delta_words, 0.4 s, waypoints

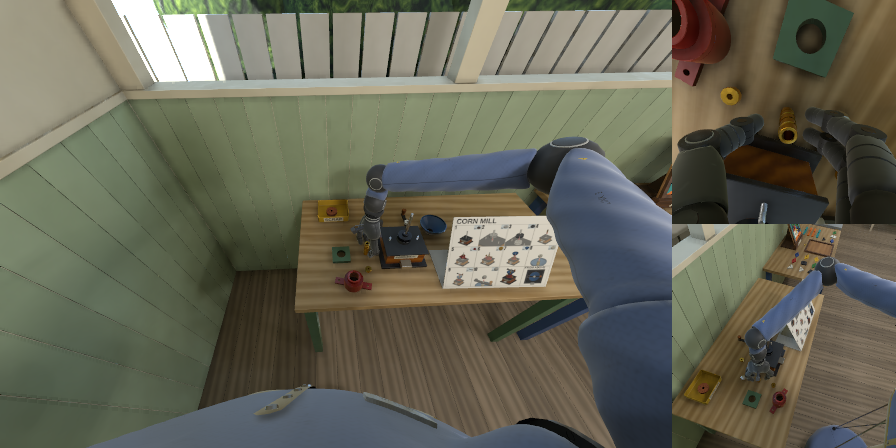R 134 796 589, -1 100 -1, -31 0 95, 53, tips 0 -38 177, 15 37 178, -15 38 178. Base. Camera 1614, 0 74 67, 100 0 0

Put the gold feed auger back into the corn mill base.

R down 27 near 1 tipaway 0 close 15t500508500i500492500m500492500 B500500500
